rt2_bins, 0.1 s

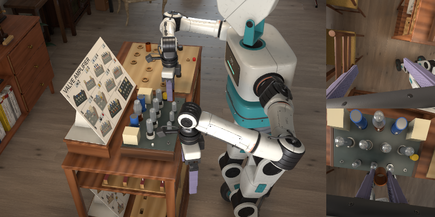R 394 -50 193, 0 -1 -100, -30 -95 1, 32. L 400 441 247, 0 0 -100, 0 -100 0, 128. Base. Camera 546 1246 1233, -7 -76 -65, -99 12 -4

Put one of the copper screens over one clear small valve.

0 133 145 127 128 128 128 255 128 128 128 128 128 128 0 128 128 128
